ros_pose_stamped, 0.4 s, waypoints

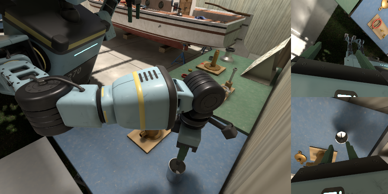R 646 -271 149, 0 1 -100, 0 -100 -1, 40. L 253 350 367, 0 0 -100, 0 -100 0, 110. Base. Camera 604 -567 536, -21 77 -60, 95 30 5
right_pose: {position: {x: 0.6465, y: -0.2707, z: 0.1488}, orientation: {x: -1.000, y: -0.001, z: 0.001, w: 0.004}}
right_gripper: {position: 0.0396}
left_pose: {position: {x: 0.2534, y: 0.3502, z: 0.3668}, orientation: {x: -1.000, y: 0.000, z: 0.000, w: 0.000}}
left_gripper: {position: 0.1100}
base: {forward: 0.0000, left: 0.0000, turn_left: 0.000}

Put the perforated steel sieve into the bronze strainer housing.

right_pose: {position: {x: 0.6464, y: -0.2791, z: 0.1012}, orientation: {x: -1.000, y: -0.001, z: 0.000, w: 0.001}}
left_pose: {position: {x: 0.2531, y: 0.3503, z: 0.3667}, orientation: {x: -1.000, y: 0.000, z: 0.000, w: 0.000}}
base: {forward: -0.0002, left: -0.0001, turn_left: 0.000}
